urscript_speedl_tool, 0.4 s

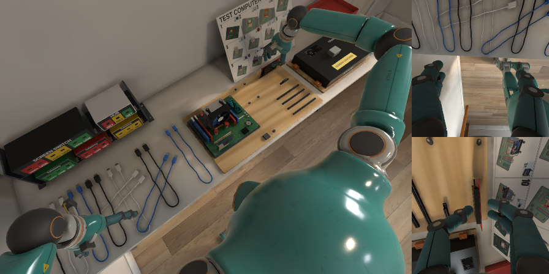R 264 691 711, -13 98 18, -57 -22 79, 25, tips 0 -22 145, 12 21 146, -12 21 147. L -290 577 1, 0 100 0, 81 0 58, 126, tips 0 75 145, 12 -74 147, -12 -74 147. Base. Camera 795, -5 90 43, 100 5 0

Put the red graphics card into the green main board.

speedl(in_tool([0.000, -0.006, 0.040, 0.00, 0.00, 0.00]), a=5) # right
rq_move(203) # right
set_thumb([0.000, 0.000, 0.000]) # right
set_index([0.000, 0.000, 0.000]) # right
set_middle([0.000, 0.000, 0.000]) # right
speedl(in_tool([0.000, 0.000, 0.000, 0.00, 0.00, 0.00]), a=5) # left
rq_move(0) # left
set_thumb([0.000, 0.000, 0.000]) # left
set_index([0.000, 0.000, 0.000]) # left
set_middle([0.000, 0.000, 0.000]) # left
set_base([0.000, 0.000, 0.000])
